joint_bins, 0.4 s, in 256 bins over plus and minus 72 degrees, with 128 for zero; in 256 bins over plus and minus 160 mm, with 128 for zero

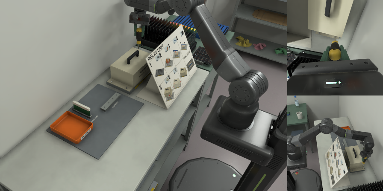R joints 16 63 35 0 82 -124, 727 -260 198, 0 1 -100, 95 31 0, 31. Torso joints 527. Base. Camera 74 901 934, 34 -66 -68, -87 -50 5

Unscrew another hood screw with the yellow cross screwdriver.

128 128 128 127 128 208 51 128 128 128 128
